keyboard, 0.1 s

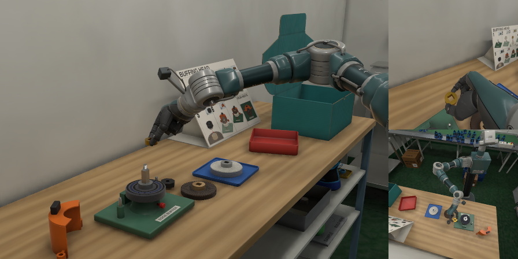R -107 372 1124, -56 83 -10, -16 1 99, 17, tips 15 25 124, 15 68 125, 6 45 62, -10 43 56, -22 42 51. Base. Camera 538, 0 29 96, 100 -1 0

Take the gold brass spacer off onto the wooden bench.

> d1 f8 w21 x15
